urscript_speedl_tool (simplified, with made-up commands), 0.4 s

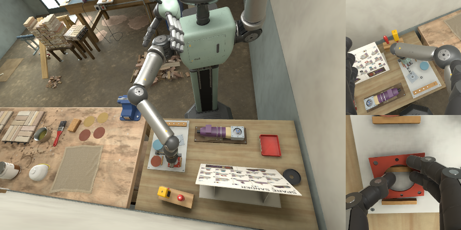R -225 1060 283, -16 99 4, 6 -3 100, 18, tips 0 -20 145, 23 13 147, 0 16 146, -23 102 129. L -124 380 507, -35 61 -71, -83 15 53, 126, tips 0 76 145, 23 -74 147, 0 -74 147, -23 -74 147. Base. Camera 1087, -18 85 49, 98 21 0

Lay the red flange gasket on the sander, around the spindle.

right: speedl(in_tool([0.000, 0.000, 0.000, 0.00, 0.00, 0.00]), a=5)
right: rq_move(242)
right: set_thumb([0.000, 0.011, 0.000])
right: set_index([0.000, -0.014, 0.000])
right: set_middle([0.000, -0.011, 0.000])
right: set_ring([0.000, 0.000, 0.000])
left: speedl(in_tool([0.000, 0.000, 0.000, 0.00, 0.00, 0.00]), a=5)
left: rq_move(0)
left: set_thumb([0.000, 0.000, 0.000])
left: set_index([0.000, 0.000, 0.000])
left: set_middle([0.000, 0.000, 0.000])
left: set_ring([0.000, 0.000, 0.000])
set_base([0.000, 0.000, 0.000])
